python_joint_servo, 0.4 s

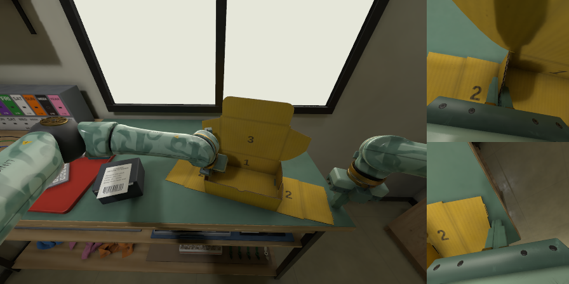R joints 117 46 -120 93 122 -78 68, 565 -274 13, 0 5 -100, -5 -100 -5, 0. L joints 100 32 -100 103 76 -81 100, 610 116 19, 51 -4 -86, -7 -100 0, 3. Torso joints 193. Base. Head 14 38. Camera 216 20 458, 76 19 -62, 24 -97 0
right.servo_j([2.040, 0.796, -2.091, 1.615, 2.125, -1.370, 1.186])
right.gripper.move(0.000)
left.servo_j([1.748, 0.565, -1.749, 1.805, 1.319, -1.420, 1.746])
left.gripper.move(0.003)
torso.move(0.193)
base.move(0.000, 0.000, 0.000)
head.move(0.245, 0.664)

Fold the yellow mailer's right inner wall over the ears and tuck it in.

right.servo_j([2.035, 0.770, -2.085, 1.610, 2.123, -1.365, 1.205])
right.gripper.move(0.004)
left.servo_j([1.719, 0.569, -1.759, 1.813, 1.241, -1.397, 1.774])
left.gripper.move(0.004)
torso.move(0.192)
